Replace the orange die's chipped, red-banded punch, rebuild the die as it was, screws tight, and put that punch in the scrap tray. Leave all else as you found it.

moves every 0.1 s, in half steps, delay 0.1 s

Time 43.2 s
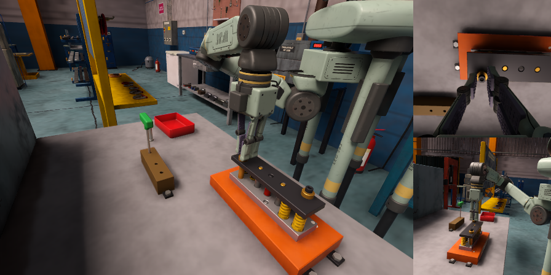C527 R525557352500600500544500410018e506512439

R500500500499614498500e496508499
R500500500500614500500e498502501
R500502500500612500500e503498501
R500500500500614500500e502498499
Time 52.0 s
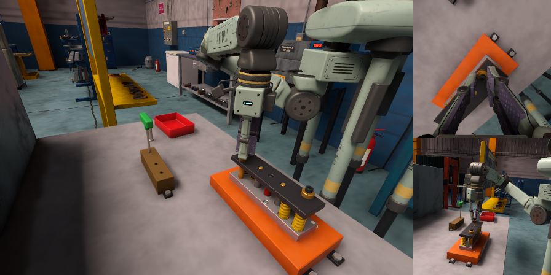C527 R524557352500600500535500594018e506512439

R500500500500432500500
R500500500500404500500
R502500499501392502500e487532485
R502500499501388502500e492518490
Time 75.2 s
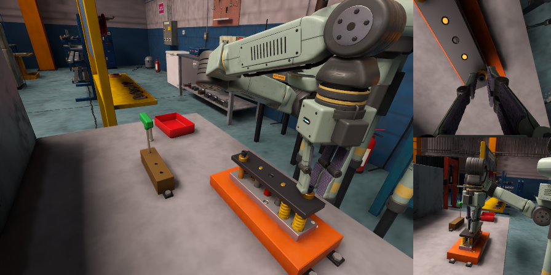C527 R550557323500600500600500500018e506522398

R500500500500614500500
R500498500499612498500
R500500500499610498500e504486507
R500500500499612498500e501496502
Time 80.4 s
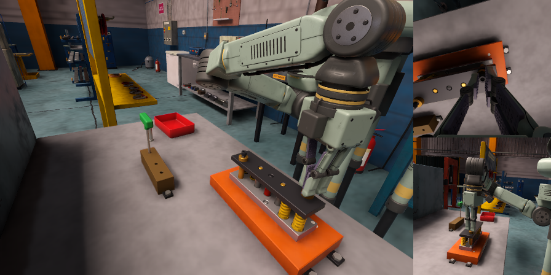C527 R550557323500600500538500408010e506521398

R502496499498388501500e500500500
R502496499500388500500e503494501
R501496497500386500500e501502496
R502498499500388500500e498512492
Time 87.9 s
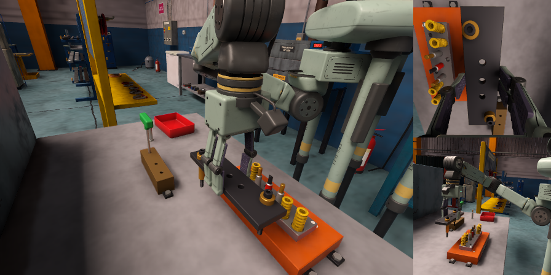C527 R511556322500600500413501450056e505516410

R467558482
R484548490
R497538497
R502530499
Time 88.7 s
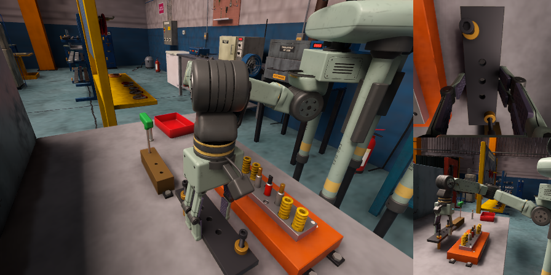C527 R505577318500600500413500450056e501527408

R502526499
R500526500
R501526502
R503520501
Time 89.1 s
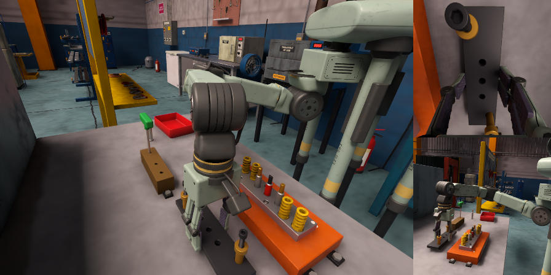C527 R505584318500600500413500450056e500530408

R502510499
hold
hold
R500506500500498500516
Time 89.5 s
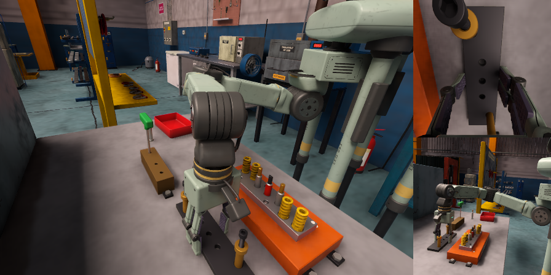C527 R505586318500600500413500450056e500532408

hold
hold
hold
hold
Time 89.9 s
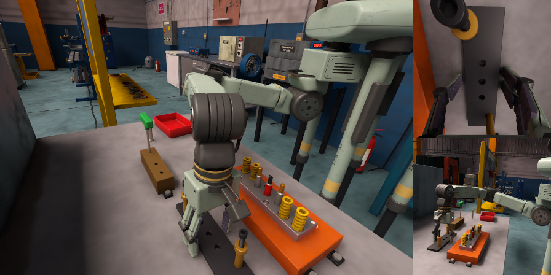C527 R505587318500600500414500449072e500532408

hold
R501496502
R500482500
R500458500
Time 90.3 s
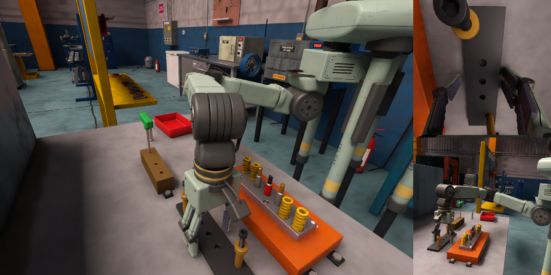C527 R505586318500600500414500449072e500532408

R500436500
R508426504
R518424511
R539428523e507470515
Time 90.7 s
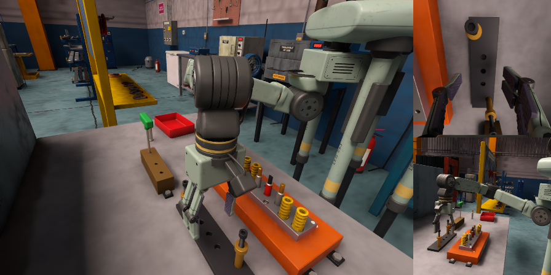C527 R506572319500600500414500449072e502526408

R562434536
R580442545
R588456551
R588472551
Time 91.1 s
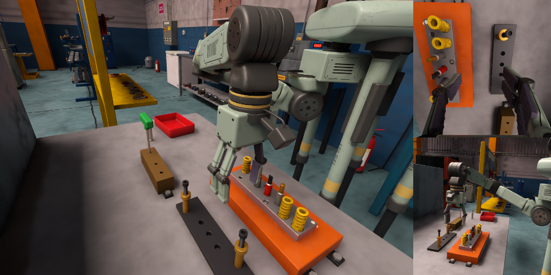C527 R520559327499600500414499449072e503519413

R584484550501502497500
R567500539
R544518526
R523542513
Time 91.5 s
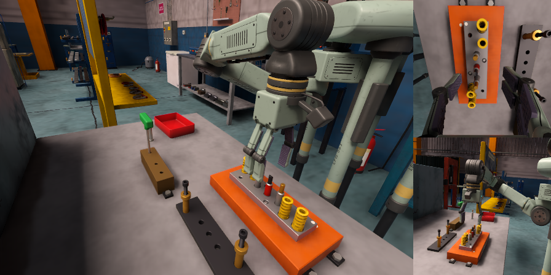C527 R535557336499600500413499450072e504515419

R508564504
R502576499
R500572500
R500556500
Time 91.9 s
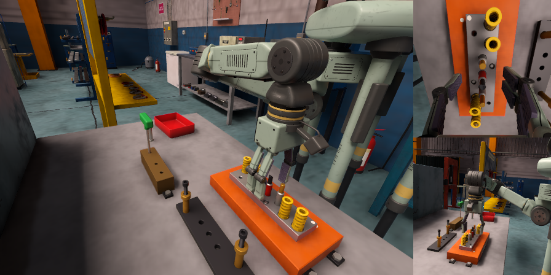C527 R537571337500600500413500450072e502520420

R500538500
R500520500
R500508500
hold
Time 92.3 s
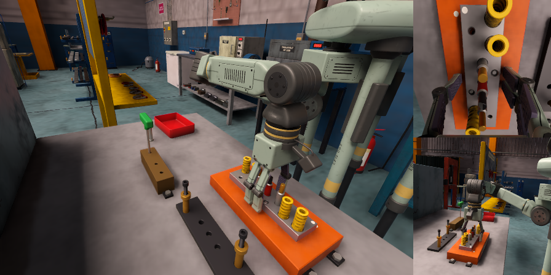C527 R537578337500600500413500450072e501523420

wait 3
R499498498
R499496498
hold
R502498499
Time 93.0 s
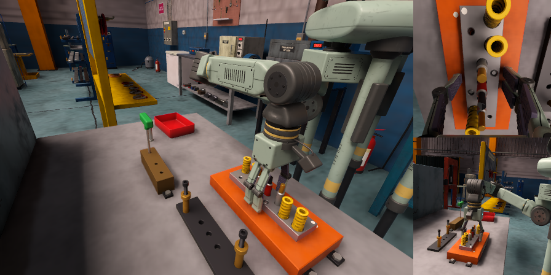C527 R537577337500600500413500450072e501523420

hold
hold
R500500500500500500470
hold
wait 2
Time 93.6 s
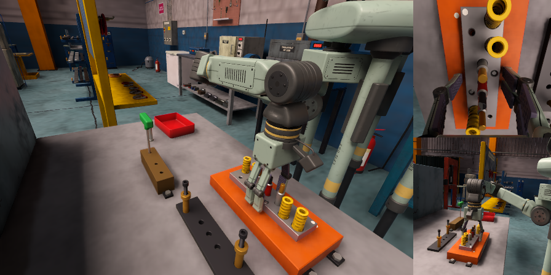C527 R537577337500600500413500450067e501523420

hold
hold
hold
hold
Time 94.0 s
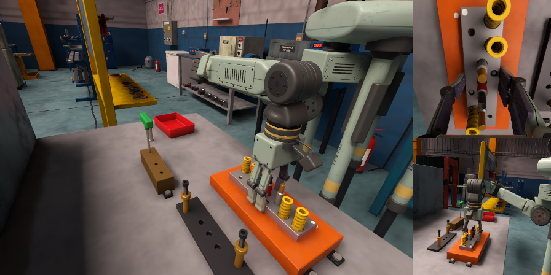C527 R537577337500600500413500450056e501523420

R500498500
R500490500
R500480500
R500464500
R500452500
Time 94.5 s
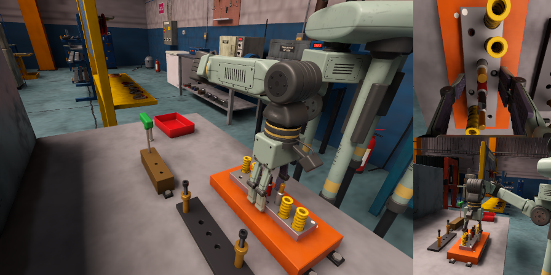C527 R537577337500600500413501450056e501523420

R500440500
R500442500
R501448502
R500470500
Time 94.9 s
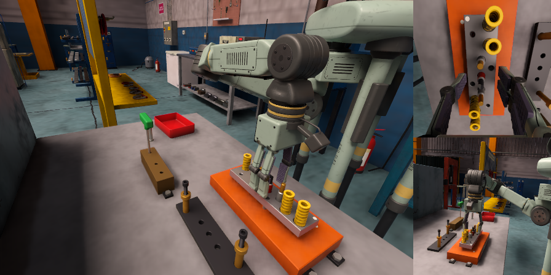C527 R537566337500600500413500450056e503518420

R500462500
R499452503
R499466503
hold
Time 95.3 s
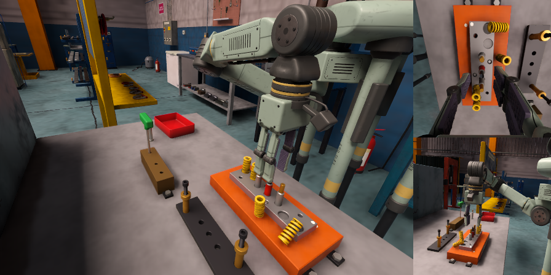C527 R537557337500600500413500450042e504514420

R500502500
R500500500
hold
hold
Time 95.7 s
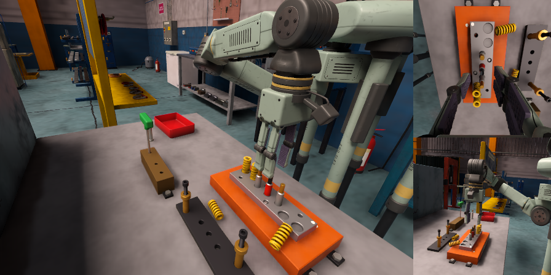C527 R537556337500600500413500450042e504514420

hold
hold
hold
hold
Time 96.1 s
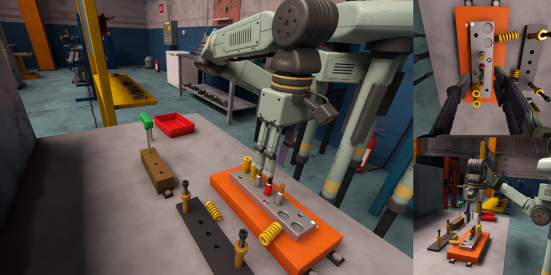C527 R537556337500600500413500450042e504514420

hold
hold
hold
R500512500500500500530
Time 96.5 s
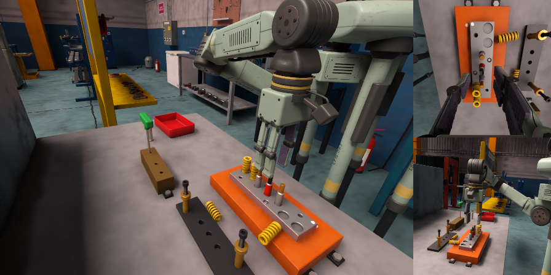C527 R537556337500600500413500450042e504514420

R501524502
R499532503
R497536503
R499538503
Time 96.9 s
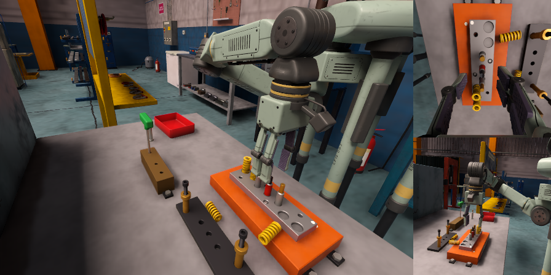C527 R537560338500600500413500450058e504515420

R499536503
R499538503
R501538502
R500538500
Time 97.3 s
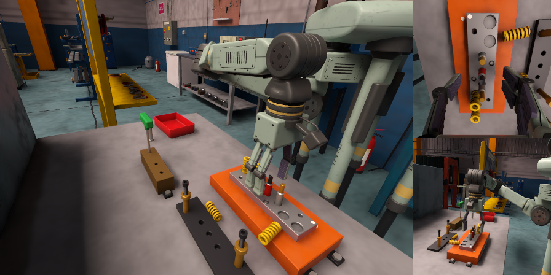C527 R537568338500600500413500450072e502519421

R500536500
R500532500
R500524500
R500512500
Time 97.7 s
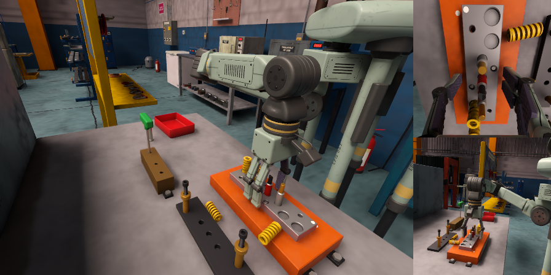C527 R537576338500600500413500450072e501522421

R500504500
hold
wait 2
R500500500498500501470
hold
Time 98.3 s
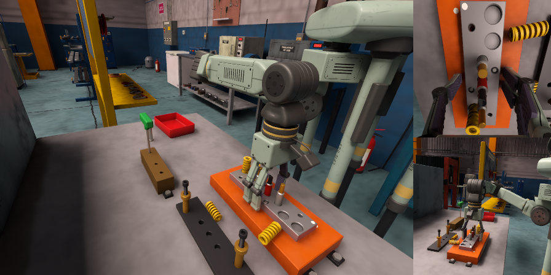C527 R537577338500600500413500450072e501523421

R500500500500500500500
hold
hold
hold
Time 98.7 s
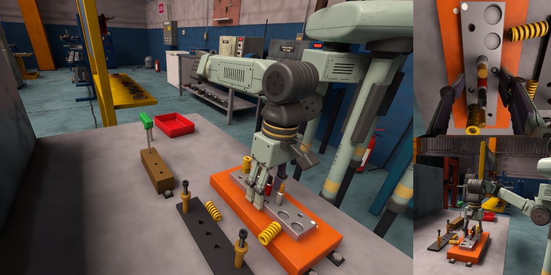C527 R537577338500600500413500450056e501523421

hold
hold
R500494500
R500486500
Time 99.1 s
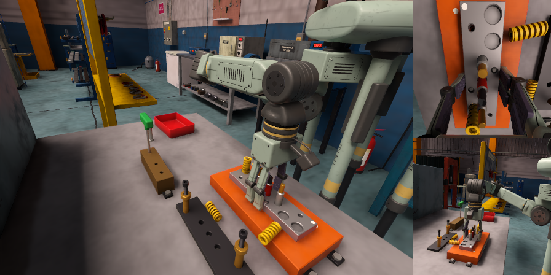C527 R537577338500600500413500450056e501523421

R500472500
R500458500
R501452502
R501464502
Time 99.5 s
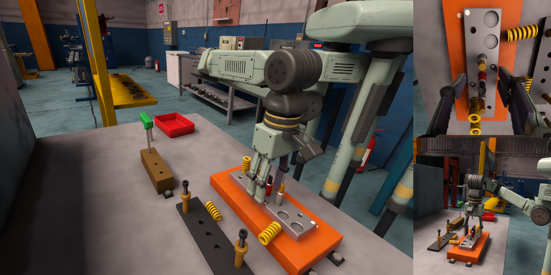C527 R537571338500600499413500450056e501521421

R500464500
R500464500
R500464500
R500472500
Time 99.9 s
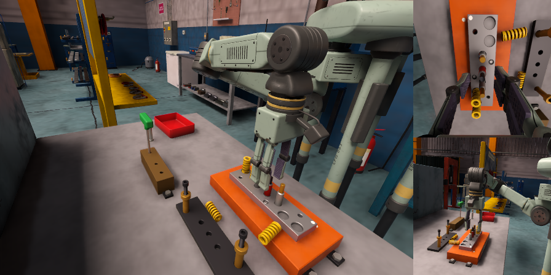C527 R537563338500600500413500450042e503517421

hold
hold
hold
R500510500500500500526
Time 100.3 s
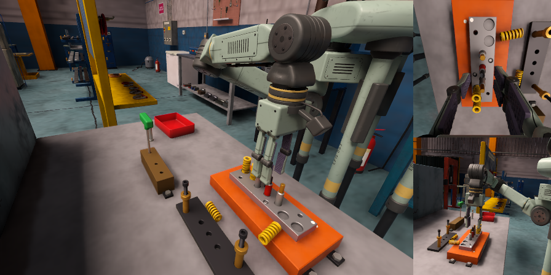C527 R537561338500600500413500450042e503516421

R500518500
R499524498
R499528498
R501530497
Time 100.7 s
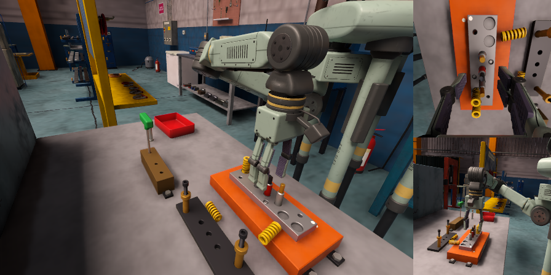C527 R537565338500600500413500450060e503517421

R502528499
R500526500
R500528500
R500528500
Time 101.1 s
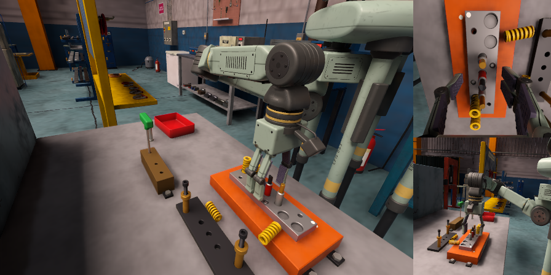C527 R537571338500600500413500450068e502519421

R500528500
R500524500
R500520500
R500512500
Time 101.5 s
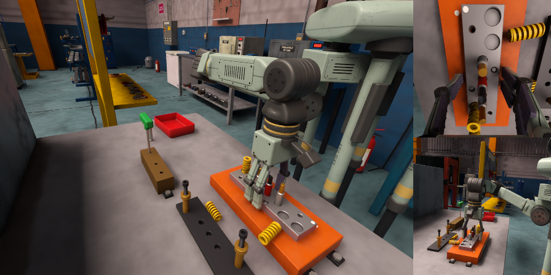C527 R537577338500600500413500450068e501522421

hold
hold
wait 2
R500500500500500500460
R500500500500500500460
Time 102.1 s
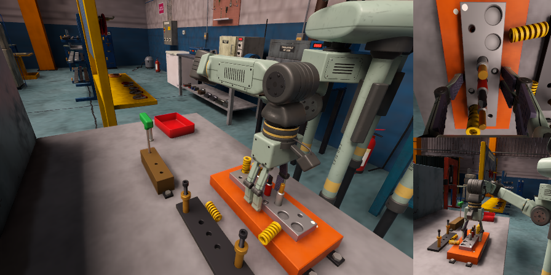C527 R537578338500600500413500450068e501523421

R500500500500500500460
R500500500500500500460
R500500500500500500460
R500500500500500500490
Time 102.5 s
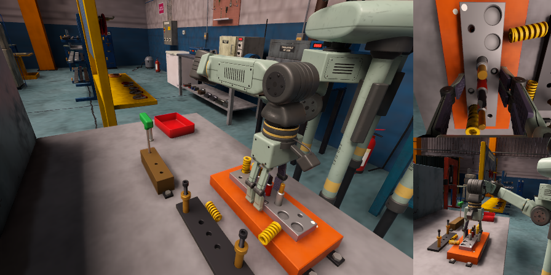C527 R537578338500600500413500450056e501523421

R500500500500500500490
R500500500500500500490
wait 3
R500498500
R500496500
R500494500
R500492500
R500490500
R500488500
R500486500
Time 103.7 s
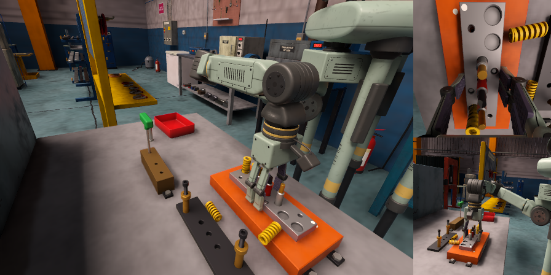C527 R537578338500600500413500450056e501522421

R500484500
R500484500
R500484500
hold
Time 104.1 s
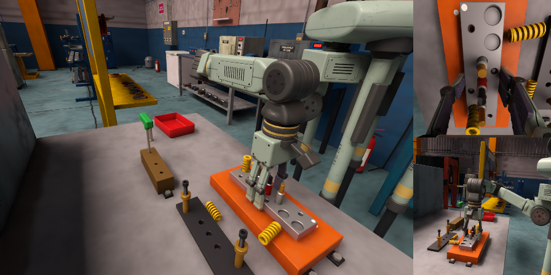C527 R537577338500600500413500450056e501522421

hold
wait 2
R500488500
R500486500
R500484500
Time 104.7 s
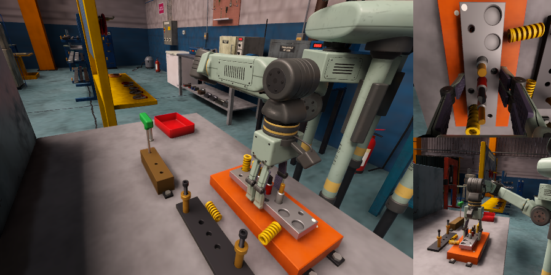C527 R537576338500600500413500450056e501522421

R500484500
R500482500
R500482500
R500472500
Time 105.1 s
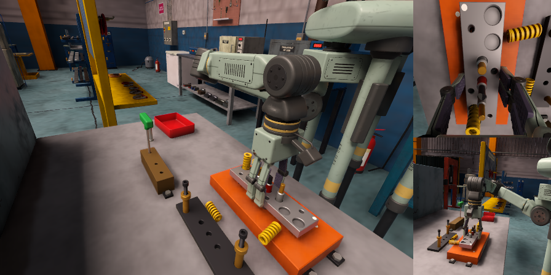C527 R537575338500600500413500450056e501521421

R500470500
R500476500
R500484500
R500484500
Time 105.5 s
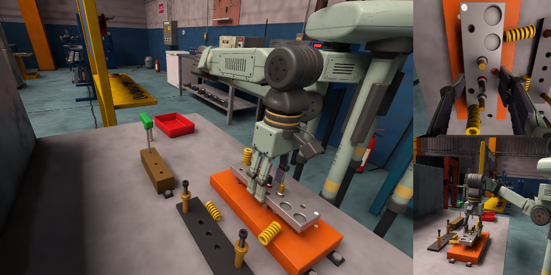C527 R536571338500600500413500450056e502520421

R503484501
R503484501
hold
hold
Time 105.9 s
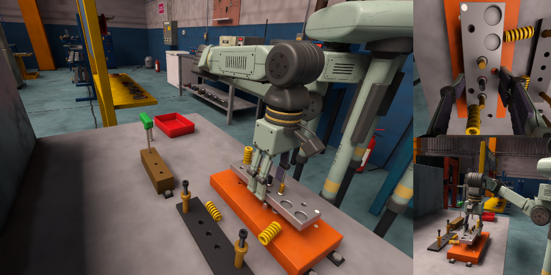C527 R537570338500600500413500450056e502519421

hold
R500490500
R500488500
R500484500
R500480500
R501478502
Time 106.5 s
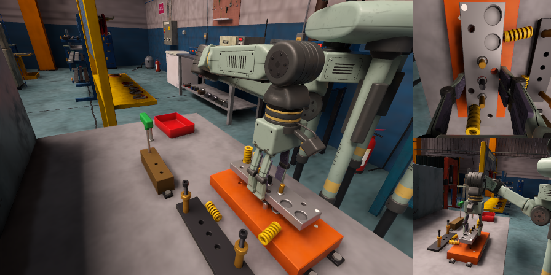C527 R536570338500600500413500450056e502519421

R503476501
R500476500
R500476500
R500478500
